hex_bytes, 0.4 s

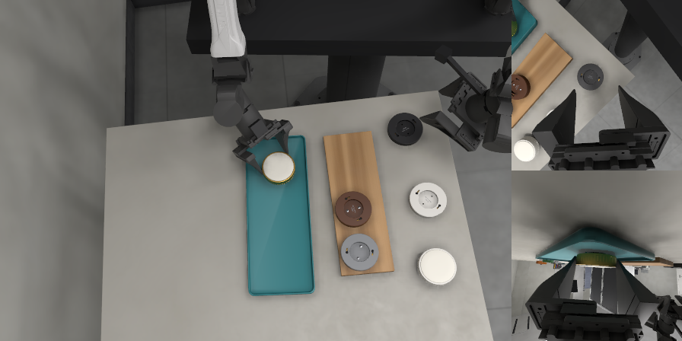R -75 1105 428, 51 59 -63, 78 -1 62, 71. L 269 1008 501, -36 91 22, 60 4 80, 75. Camera 1129, -10 93 34, 99 10 0

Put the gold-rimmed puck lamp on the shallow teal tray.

81080180C7EB7F7809000800800800800800800000
